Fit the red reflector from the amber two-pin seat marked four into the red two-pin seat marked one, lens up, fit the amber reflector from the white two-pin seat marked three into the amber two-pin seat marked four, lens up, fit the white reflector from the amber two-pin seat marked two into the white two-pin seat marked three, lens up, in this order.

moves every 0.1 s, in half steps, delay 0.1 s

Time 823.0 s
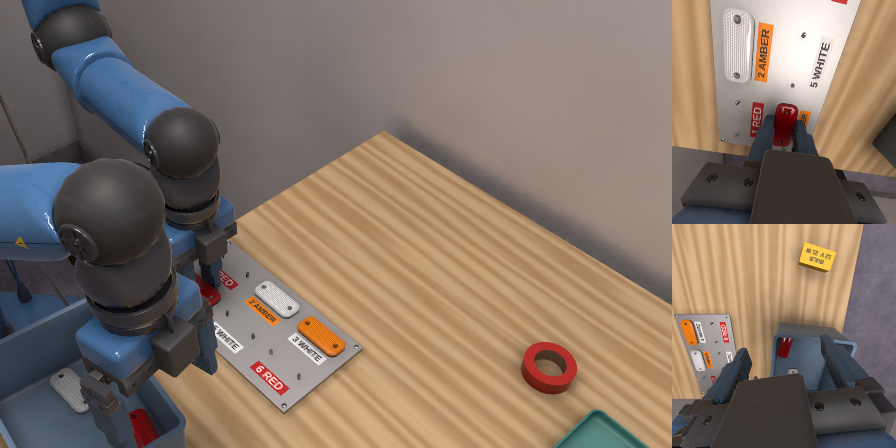C544 R470652346507600497443501418094e397617380 L467684408500600500430500429027e421634473

L498488501
L500476503
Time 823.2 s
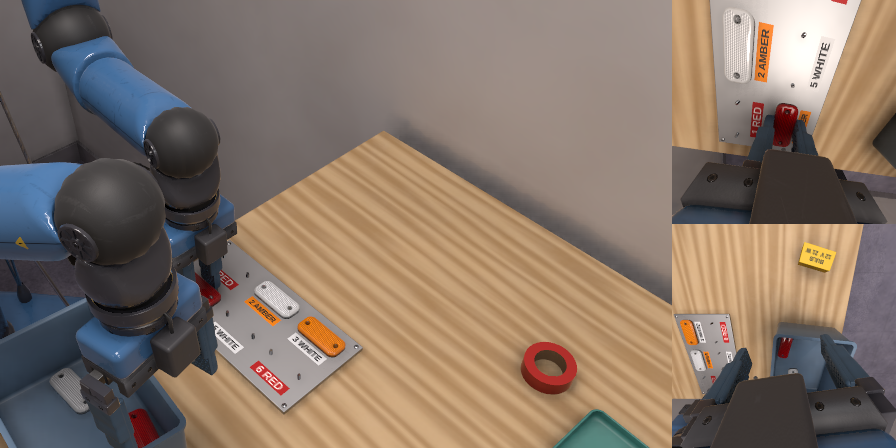C544 R470652346507600497443501418094e397617380 L467684408500600500430500429027e421634473

L509460511
L521450521
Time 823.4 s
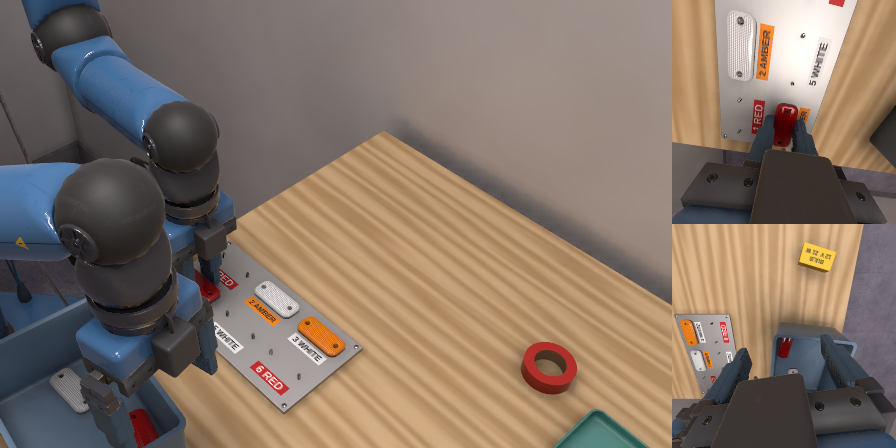C544 R470652346507600497443501418094e397617380 L467681409500600500430500429027e421634473

L535468538
L545494546
